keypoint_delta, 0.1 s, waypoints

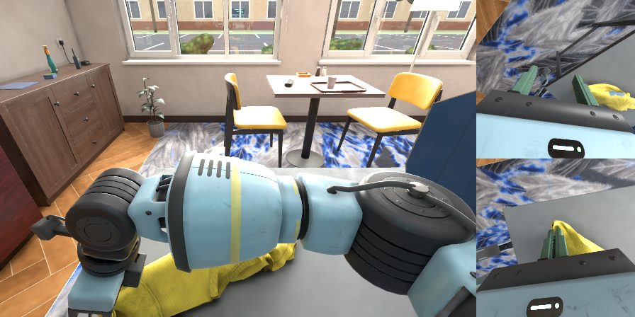R -208 382 191, -32 95 -2, -7 -1 100, 2. L -399 252 212, 0 100 -1, 76 1 65, 70. Base. Head 0 32. Camera 450, 0 52 85, 100 0 0

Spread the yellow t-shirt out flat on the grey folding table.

R484512493503501504504501495 L499500500500500499499500500 B500500500 E500501
